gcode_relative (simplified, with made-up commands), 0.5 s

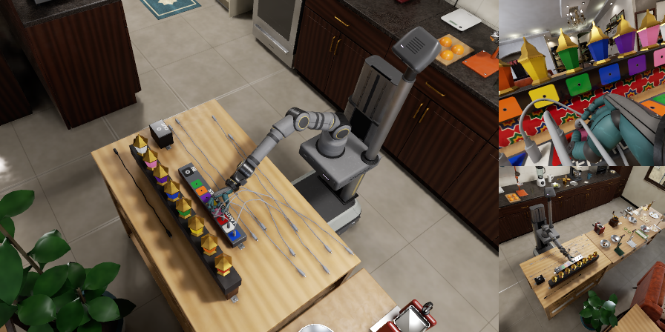R 765 63 58, 52 71 -47, 82 -57 4, 13, tips 14 21 90, 15 58 91, 5 36 63. Base. Camera 1178 745 1444, -38 -47 -80, -82 57 5

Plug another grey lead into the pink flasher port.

G91 G1 X0.8 Y-2.7 Z7.1 A0.9 B-0.6 C1.0 S13.0
